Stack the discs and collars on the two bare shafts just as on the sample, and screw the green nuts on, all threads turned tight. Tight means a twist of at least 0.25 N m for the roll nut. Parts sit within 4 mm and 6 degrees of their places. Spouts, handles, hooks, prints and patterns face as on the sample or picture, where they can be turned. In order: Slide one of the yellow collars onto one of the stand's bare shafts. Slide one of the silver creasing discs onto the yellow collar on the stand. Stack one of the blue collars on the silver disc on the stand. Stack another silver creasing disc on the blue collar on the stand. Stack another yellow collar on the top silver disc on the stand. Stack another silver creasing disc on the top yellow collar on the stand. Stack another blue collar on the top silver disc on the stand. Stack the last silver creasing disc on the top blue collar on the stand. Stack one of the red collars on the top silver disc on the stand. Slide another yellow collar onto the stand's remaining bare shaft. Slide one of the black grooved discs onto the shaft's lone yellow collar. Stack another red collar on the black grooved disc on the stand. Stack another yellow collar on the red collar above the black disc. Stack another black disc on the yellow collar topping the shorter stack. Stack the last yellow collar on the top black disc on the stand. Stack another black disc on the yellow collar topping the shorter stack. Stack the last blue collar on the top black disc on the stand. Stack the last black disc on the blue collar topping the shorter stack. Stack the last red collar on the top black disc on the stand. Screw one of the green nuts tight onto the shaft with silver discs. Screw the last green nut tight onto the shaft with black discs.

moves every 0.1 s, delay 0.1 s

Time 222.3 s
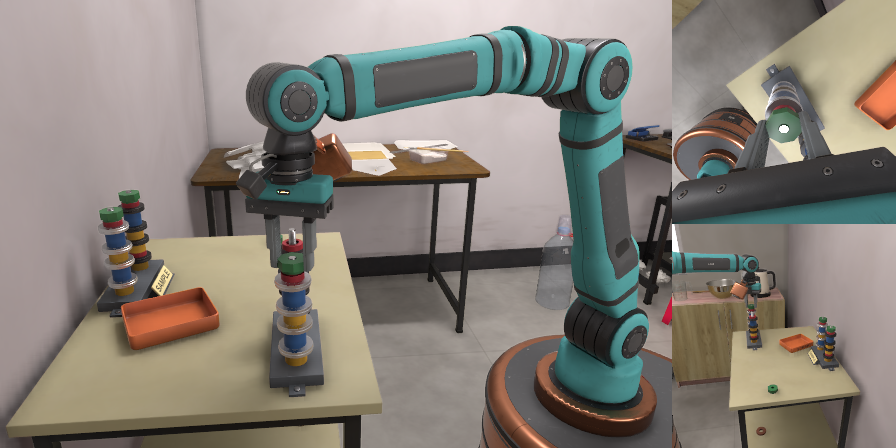C521 R486578411500600500406500534038

R501498501500548500500
R501498501500530500500
hold
hold
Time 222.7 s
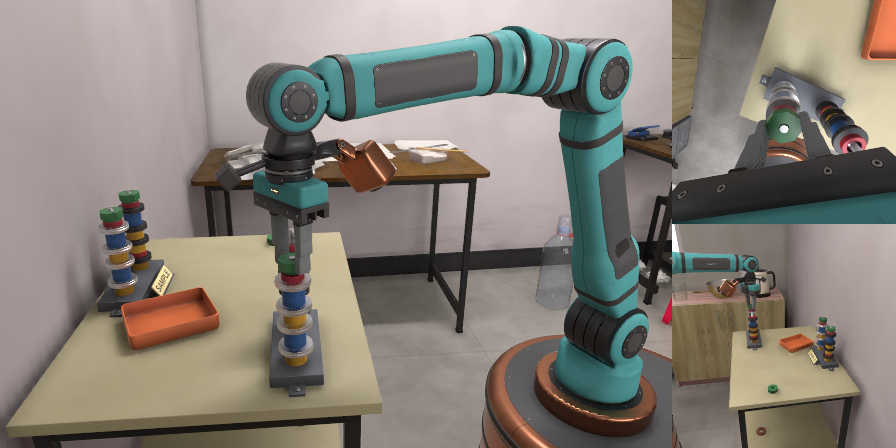C521 R486578411500600500436500577038

hold
hold
R501498500500500500513
hold
hold
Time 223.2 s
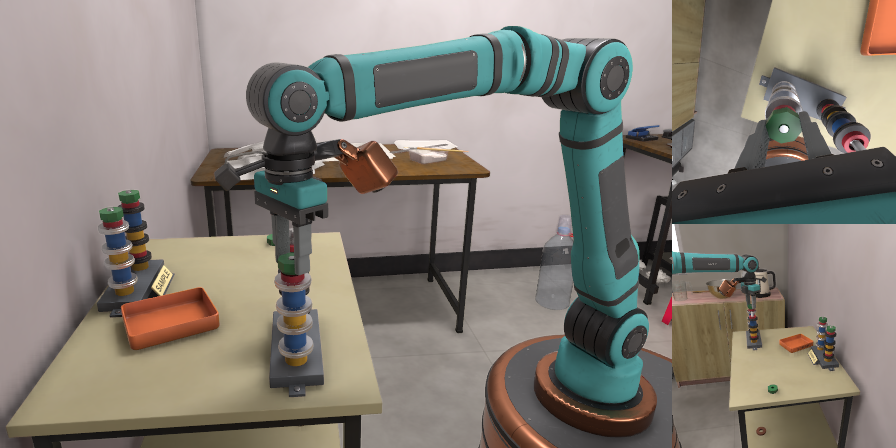C521 R486578411500600500437500578041

R501499501
R501499502500497500500
R501499502500483500500
R501498501500465500500
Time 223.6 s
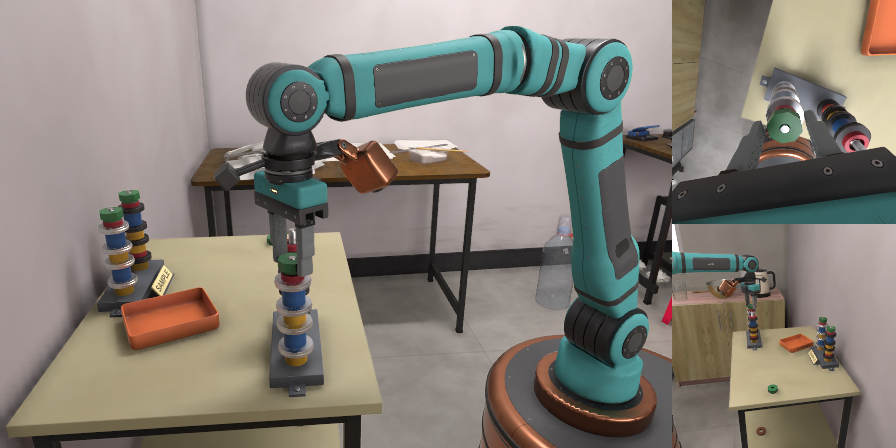C521 R486578411500600500437500578051

R501498501500448500500
R501498501500436500500
R501499501500430501500
R501499501500428501500
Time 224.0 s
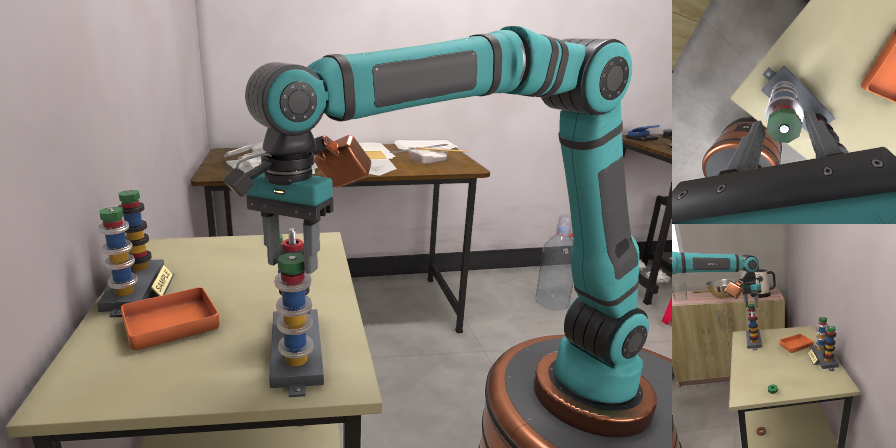C521 R486578411500600500408500539051

R501499501500427501500
R501498501500427500500
R501498501500427500500
R501498501500427500500
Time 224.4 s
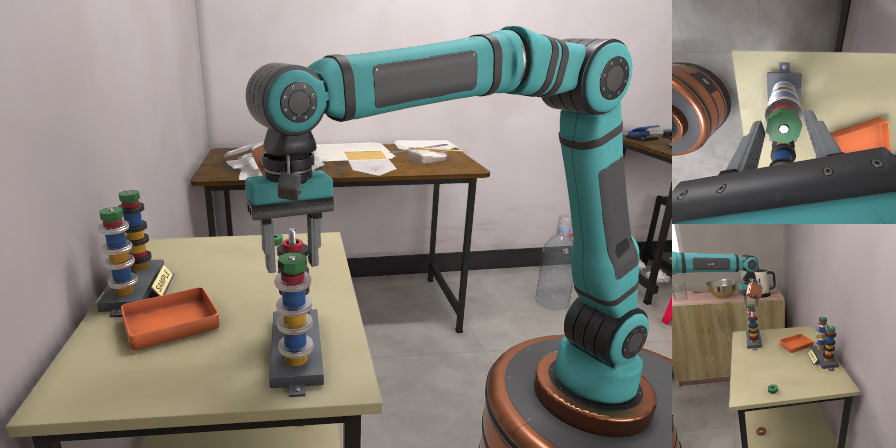C521 R486578411500600500409500458051

R501498501500427501500
R501498501500427501500
R501499501499428501500
R501499501499428500500
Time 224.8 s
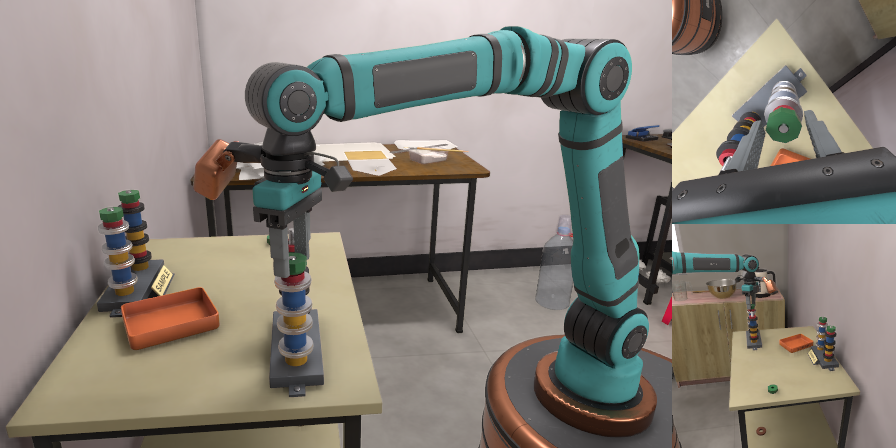C521 R486578411500600501469501405051

R501499501499428500500
R501498501500427500500
R501498501500427500500
R501498501500427500500
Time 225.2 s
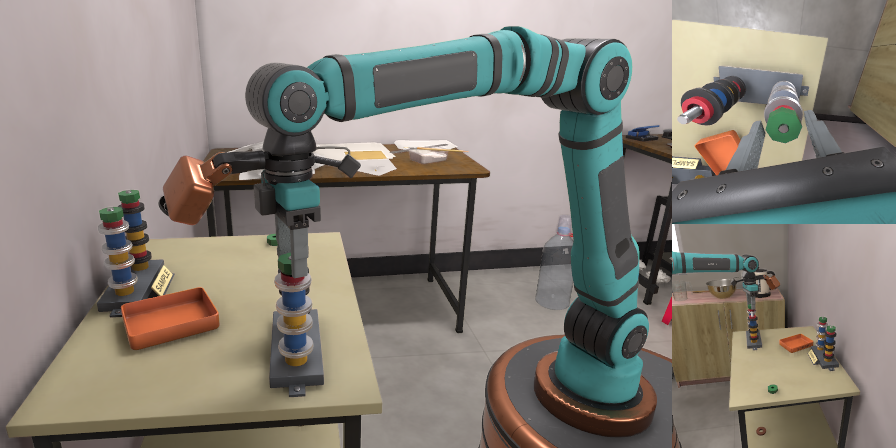C521 R486578411500600500549500413051

R501499501500427500500
R501499501499427500500
R501498501499427500500
R501498501500427500500
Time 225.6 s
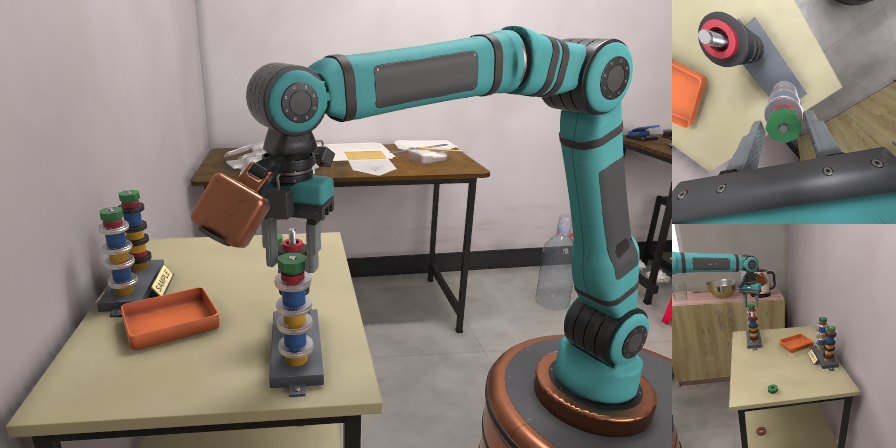C521 R486578411500600500597501478051

R501498501500427500500
R501499501500427500500
R501499501500428499500
R501499501501429499500
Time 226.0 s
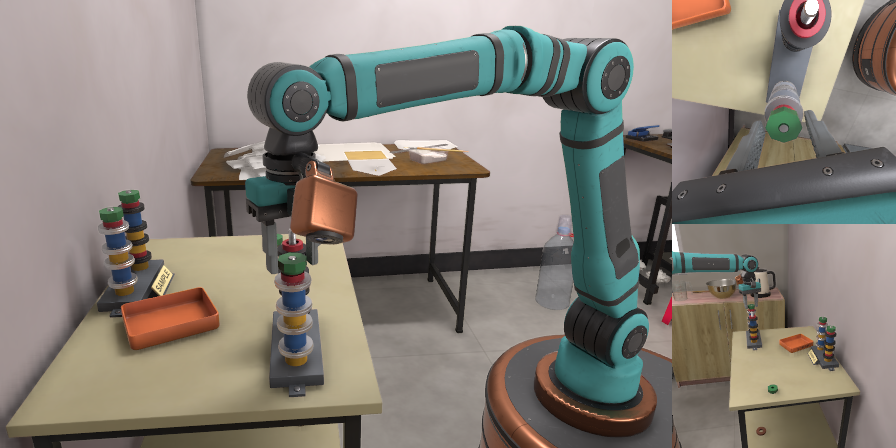C521 R486578411499600500582501557051

R501498501501439500500
R501498501500452500500
R501498501500470500500
hold
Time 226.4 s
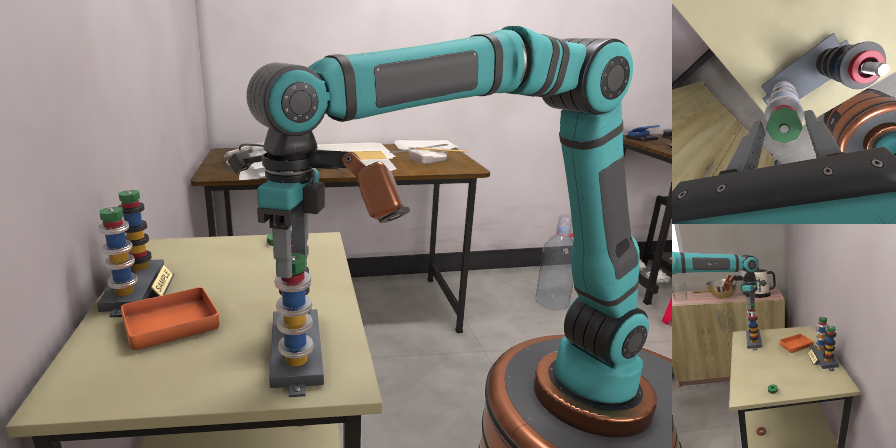C521 R486578411499600500524500597051

hold
hold
hold
R501498501500500500477
hold
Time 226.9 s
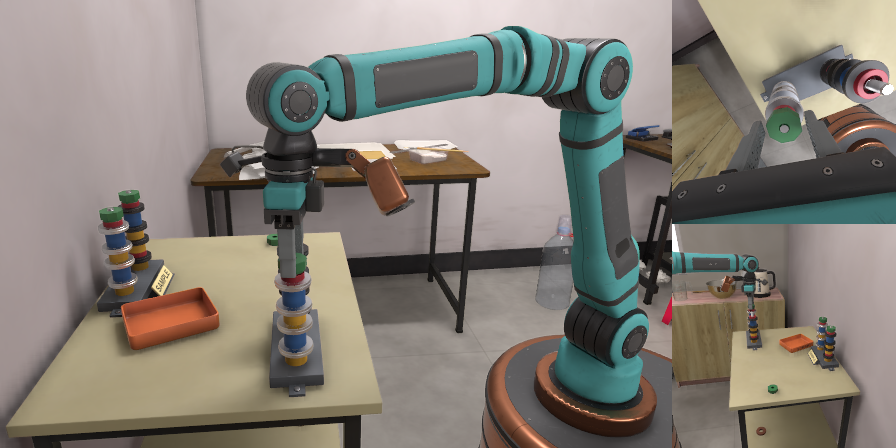C521 R486578411500600500511500599051

hold
hold
hold
hold
R501499501500517500500
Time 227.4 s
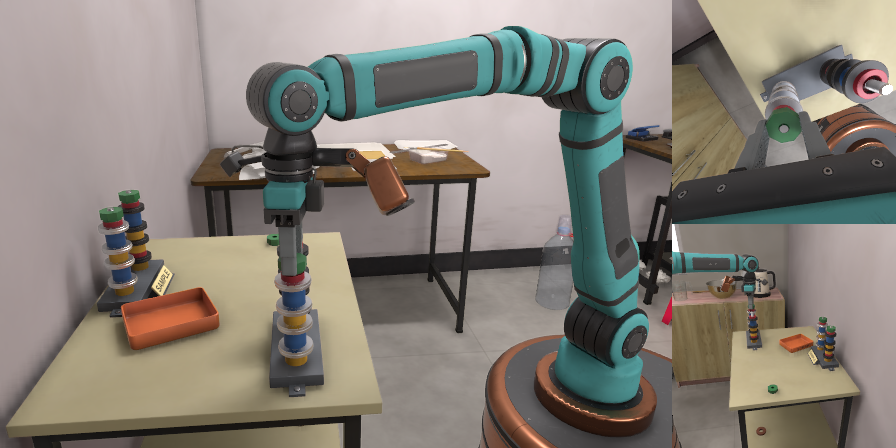C521 R486578411500600500511500599038

R501499501500536500500
R501499501500555500500
R501499501500564500500
R501499501500569500500
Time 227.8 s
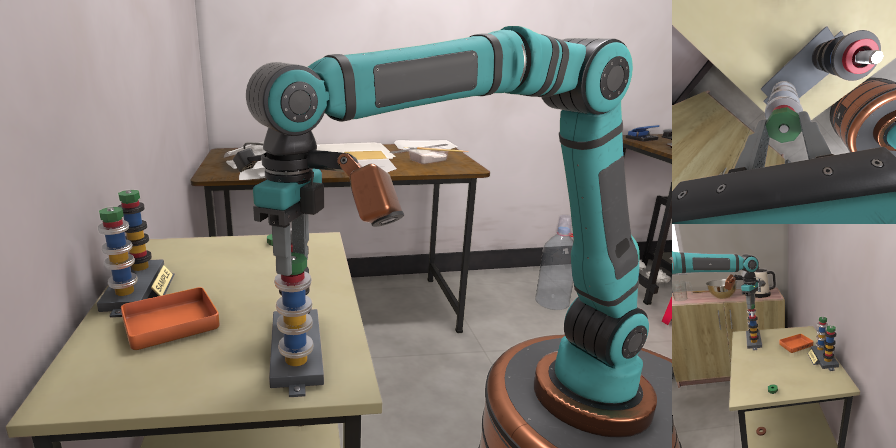C521 R486578411500600500549500587038

R501499501500572500500
R501499501500573500500
R501499500500573500500
R501499500500573500500
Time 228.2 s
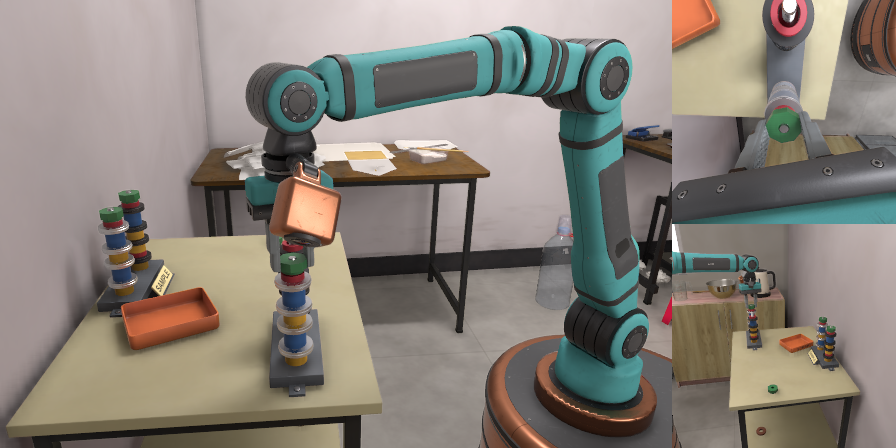C521 R486578411500600500597500524038

R501499500500573500500
R501499501500573500500
R501499501500573500500
R501499501500573501500
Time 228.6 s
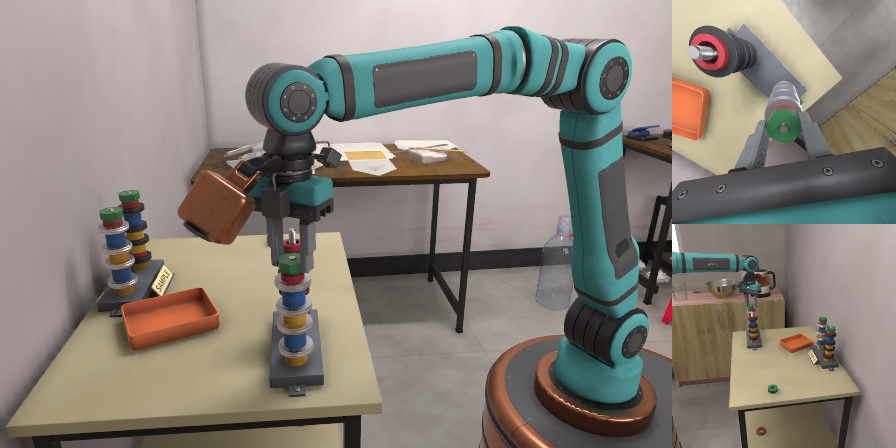C521 R486578411500600500583500445038

R501499501500573500500
R501499501500573500500
R501499500500573500500
R501499500500573500500
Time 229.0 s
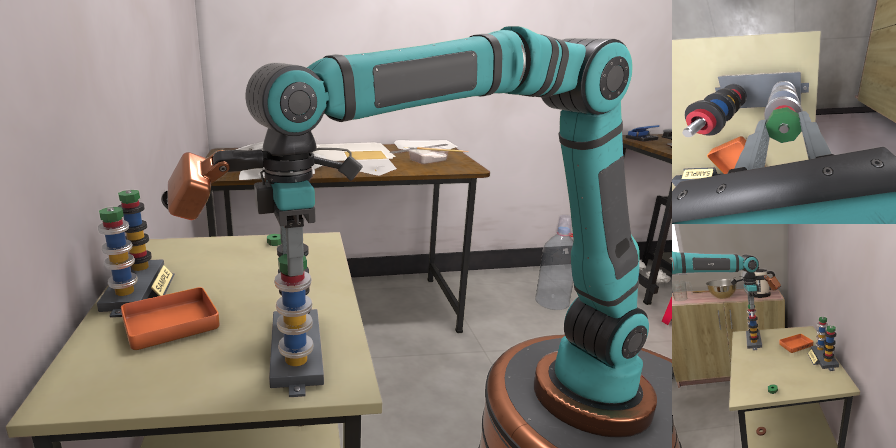C521 R486578411500600500515500401038

R501499500500573500500
R501499501500572500500
R501499501500572500500
R501499501500573500500
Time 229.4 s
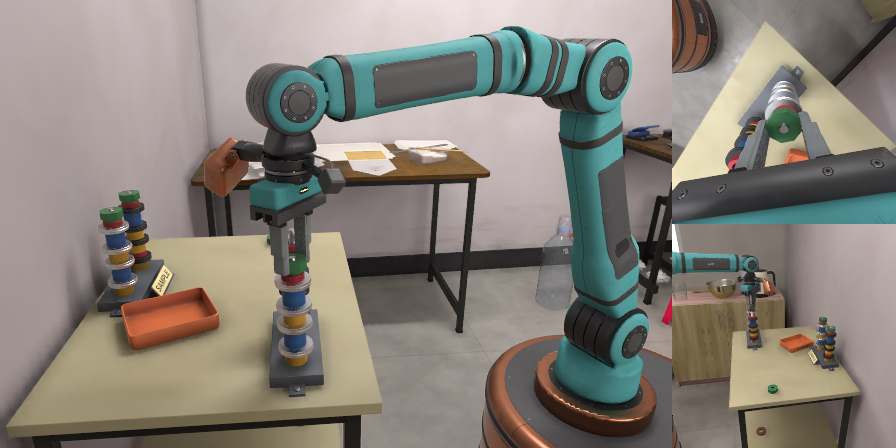C521 R486578411500600500438500422038

R501499501500573500500
R501499501500573500500
R501499500500573500500
R501499500500573500500
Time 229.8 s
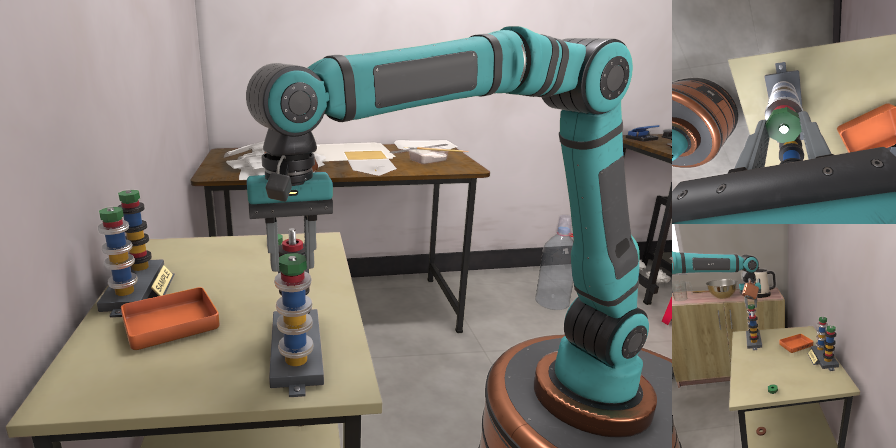C521 R486578411500600500400500493038

R501499500500571500500
R501499501500561500500
R501499501500548500500
R501499501500530500500
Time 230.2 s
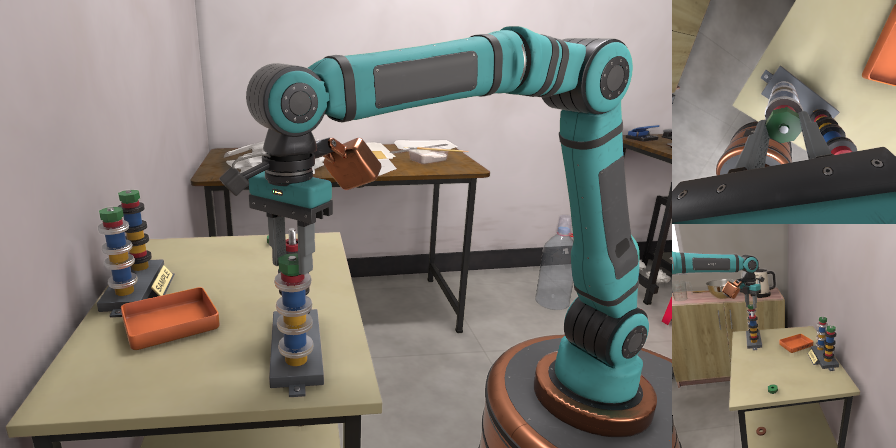C521 R486578411500600500423500564038

hold
hold
hold
hold
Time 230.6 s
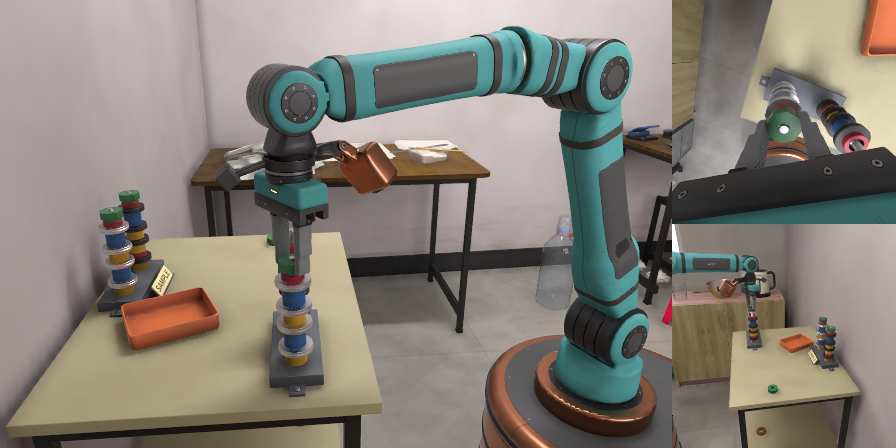C521 R486578411500600500437500578038

hold
R501499500500500500513
hold
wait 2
R501498502500491500500
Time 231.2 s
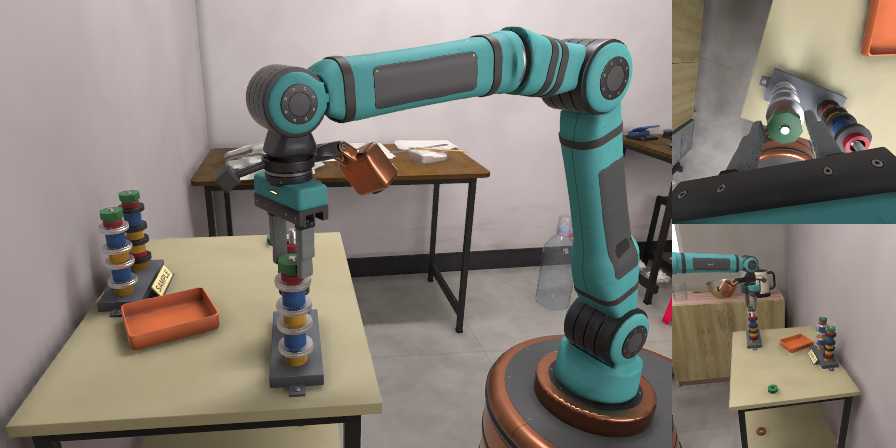C521 R486579411500600500437500578051

R501498502500475500500
R501498501500456500500
R501498501500441500500
R501498501500433500500
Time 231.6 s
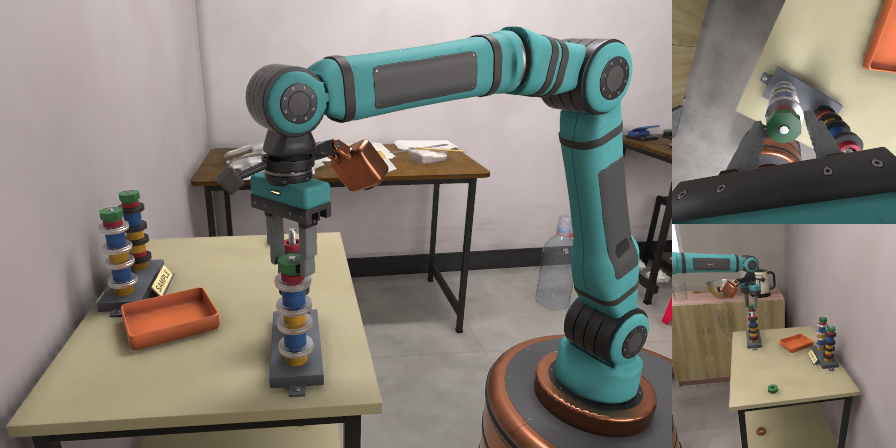C521 R486578411500600500421500562051

R501498501500429500500
R501499501500427501500
R501499501500427501500
R501499501500427501500
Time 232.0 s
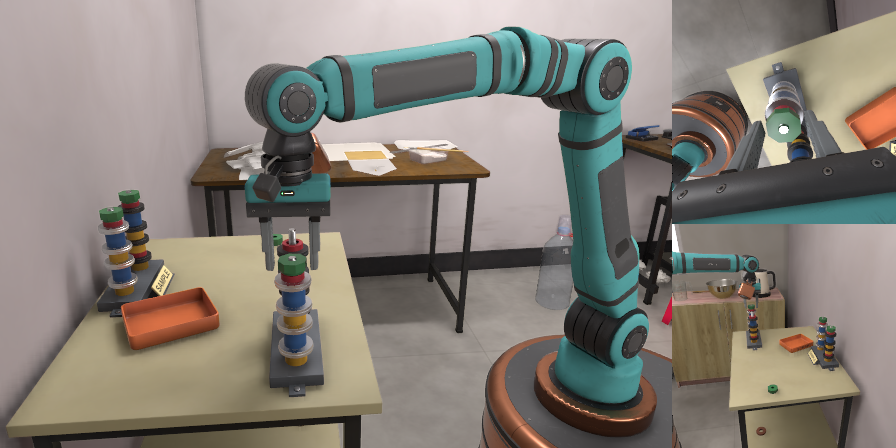C521 R486578411500600500401500488051

R501498501500427500500
R501498501500427500500
R501498501500427500500
R502498501499427501500
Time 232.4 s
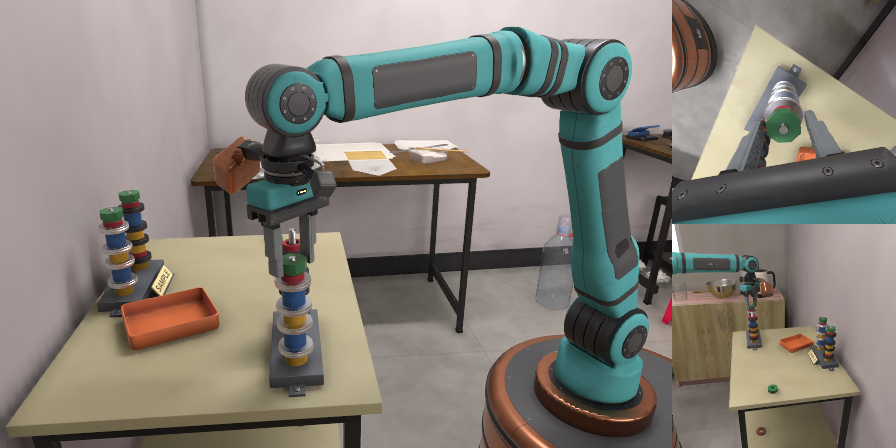C521 R486578411500600500442501419051

R502498501499427501500
R501498501499428500500
R501499501500428500500
R500499501500427500500
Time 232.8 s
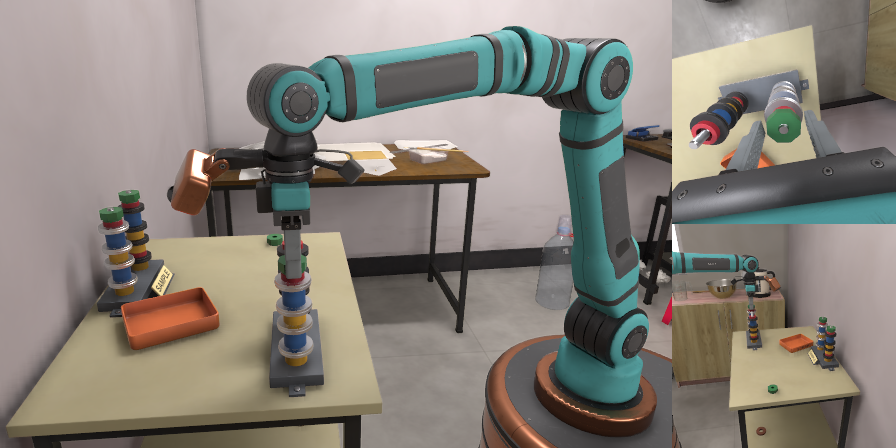C521 R486578411500600500521500402051

R501499501500427500500
R501498501500427500500
R501498501500427500500
R501498501499427500500
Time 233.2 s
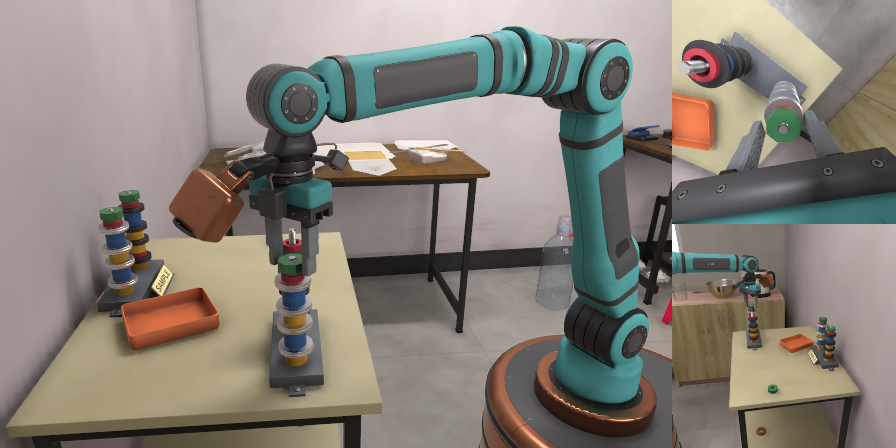C521 R486578411500600501586501449051

R501498501499427500500
R501499501500428499500
R501499501500428500500
R501499501500427500500
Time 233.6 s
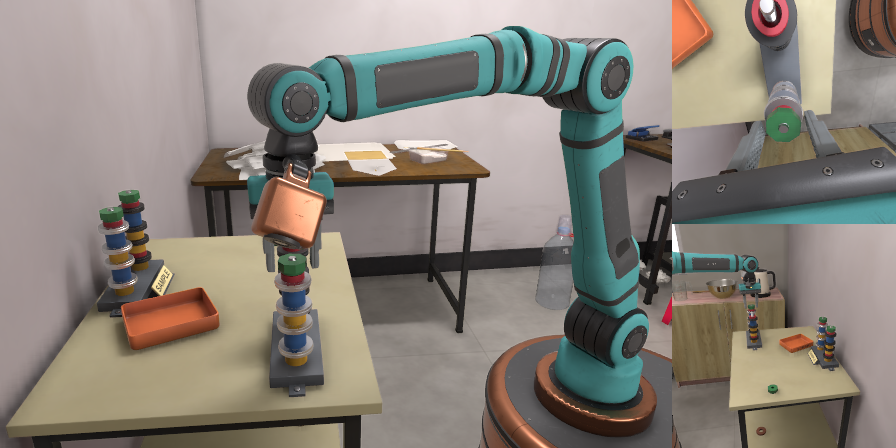C521 R486578411499600500596501529051

R501498501500427500500
R501498501500433500500
R501499501501445500500
R501499501501461500500
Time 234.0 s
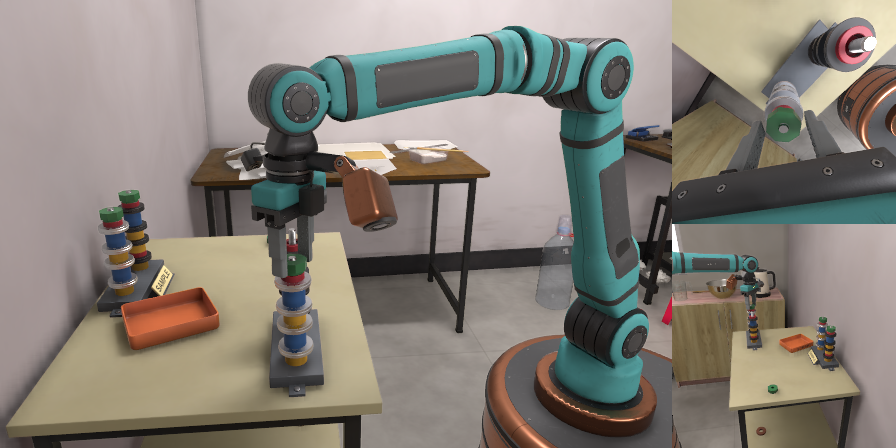C521 R486578411499600499544501590051

R501499501501478500500
hold
hold
R501498501
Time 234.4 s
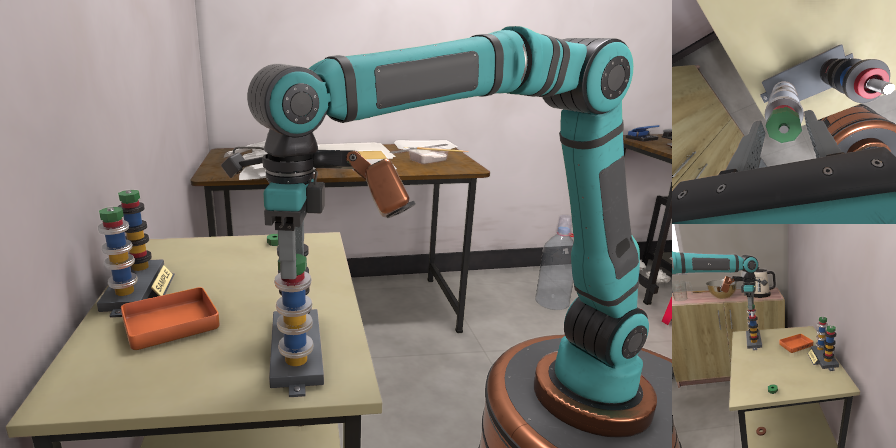C521 R486578411499600500511500599051

hold
R501498501500500500477
hold
hold
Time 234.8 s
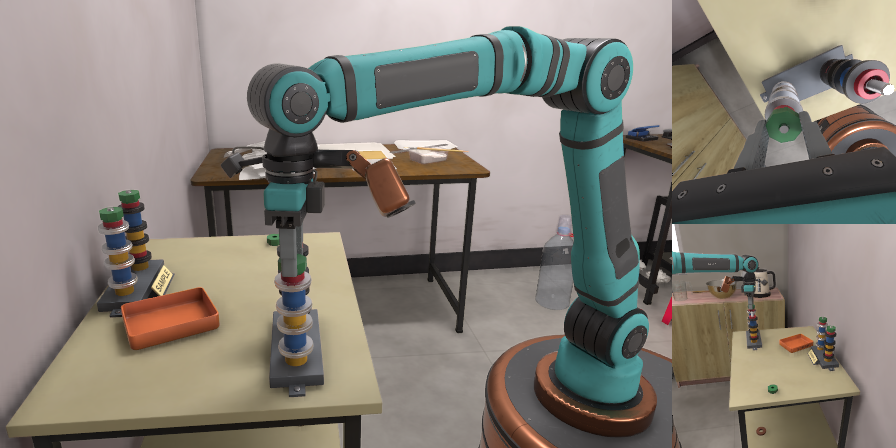C521 R486578411500600500511500599038

hold
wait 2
R501499501499517500500
R501499501499535500500
R501499501499554500500
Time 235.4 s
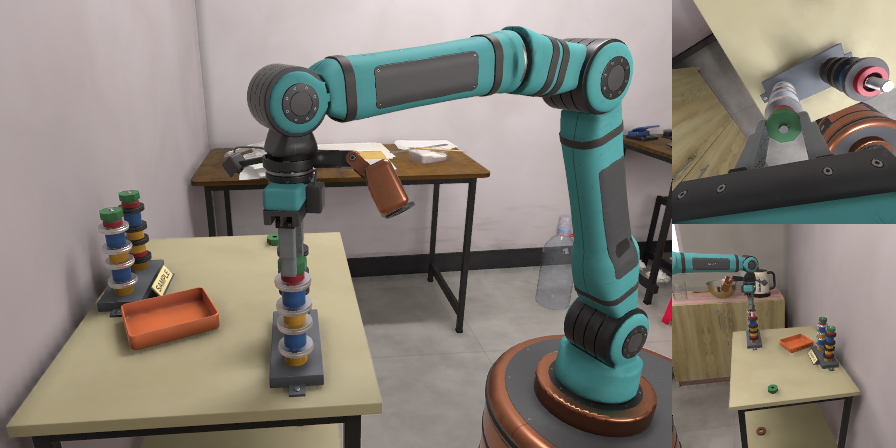C521 R486578411500600500519500598038

R501499501499563500500
R501499501499569500500
R501499501499571500500
R501499501499571500500
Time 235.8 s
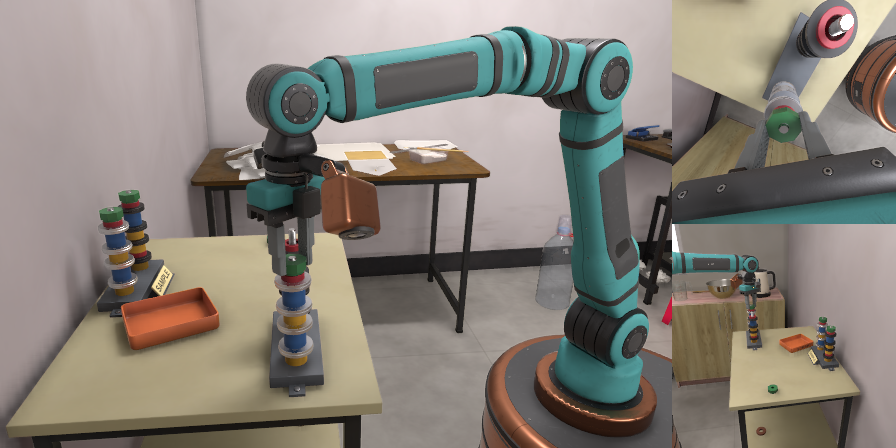C521 R486578411500600501578500562038

R501499501499571500500
R501499501499571501500
R501499501499572501500
R501499501499572501500
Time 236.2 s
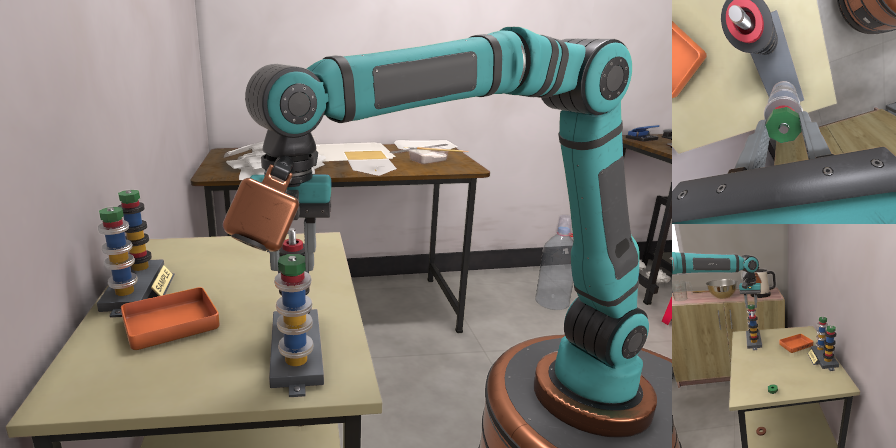C521 R486578411500600500599500486038

R501499501500572501500
R501499501500572501500
R501499501500572501500
R501499501500571501500
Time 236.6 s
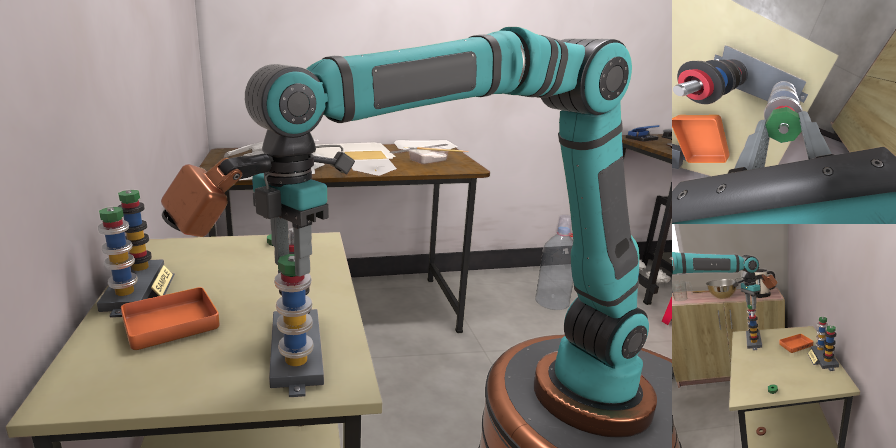C521 R486579411501600500557500418038

R501499501500571501500
R502499501500571501500
R502499501500572501500
R502499501500572500500
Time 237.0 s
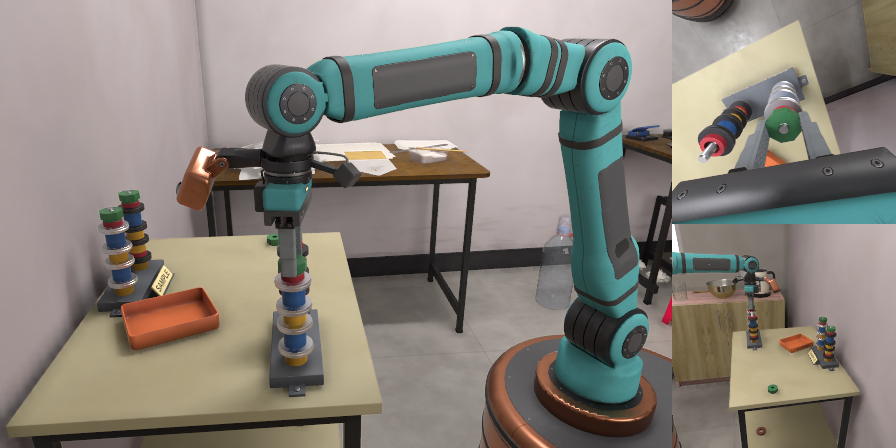C521 R486579411500600500480500402038

R502499501501572500500
R501499501501571500500
R501499500501571500500
R501499500501572500500
